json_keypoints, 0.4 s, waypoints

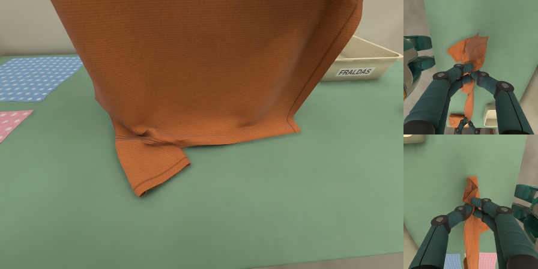R 425 -172 248, 0 0 -100, -100 -7 0, 0, tips 0 -5 146, 12 8 146, -12 9 147. L 402 128 323, 0 0 -100, 100 7 0, 0, tips 0 8 145, 12 -3 147, -12 -3 146. Base. Head 0 49. Camera 186 0 234, 66 0 -75, 0 -100 0
{"right": {"points": [424.9, -171.5, 367.9, 434.9, -171.2, 247.9, 415.0, -172.6, 247.9], "thumb": [0.0, -4.7, 145.7], "index": [11.5, 8.0, 146.4], "middle": [-11.5, 9.1, 146.5]}, "left": {"points": [401.8, 127.9, 442.7, 411.8, 128.7, 322.7, 391.8, 127.3, 322.7], "thumb": [0.0, 8.2, 144.9], "index": [11.5, -2.8, 146.5], "middle": [-11.5, -3.4, 145.9]}, "base": [0.0, 0.0, 0.000], "head": [0.001, 0.851]}

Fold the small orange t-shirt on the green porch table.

{"right": {"points": [449.1, -169.3, 349.1, 459.1, -169.0, 229.1, 439.2, -170.4, 229.1], "thumb": [0.0, 21.5, 129.2], "index": [11.5, -12.0, 136.7], "middle": [-11.5, -11.6, 136.7]}, "left": {"points": [426.9, 129.8, 423.8, 437.0, 130.6, 303.8, 416.8, 129.2, 303.8], "thumb": [0.0, -16.1, 130.3], "index": [11.5, 17.4, 135.8], "middle": [-11.5, 14.9, 136.4]}, "base": [0.0, 0.1, 0.000]}
